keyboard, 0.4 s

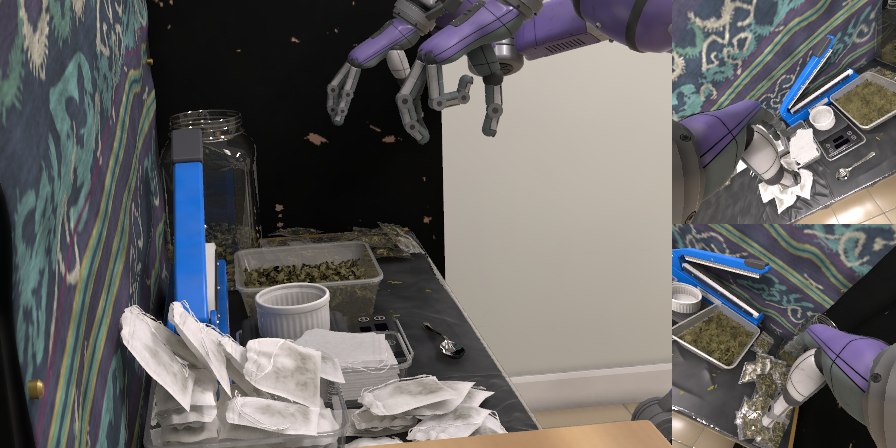R 48 269 1584, 0 100 0, -99 0 -11, 96, tips 15 -12 123, 21 106 124, 4 106 125, -13 107 122. L 118 216 1163, 0 100 0, 99 0 11, 58, tips 15 -9 124, 24 -82 126, 6 -84 125, -10 -40 66. Camera 501, -1 26 96, 100 5 0

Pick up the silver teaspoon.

L> x32 thumb 0 -12 0 index 0 10 0 middle 1 16 0
